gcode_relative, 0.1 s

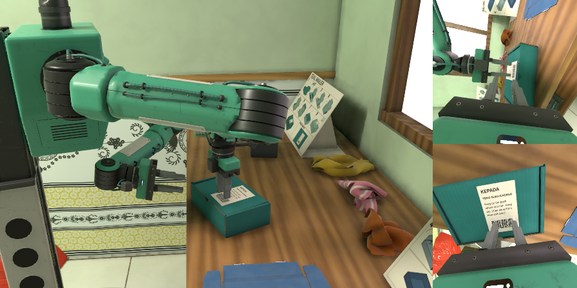R 449 -150 96, 0 0 -100, 15 -99 0, 32. L 323 -125 134, 94 -27 -19, -19 4 -98, 30. Base. Camera 91 -1125 674, 30 87 -38, 94 -33 -1

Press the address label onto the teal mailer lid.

T1 G91 G1 X11.0 Y1.3 Z21.9 A0.0 B0.0 C0.0 S61.7
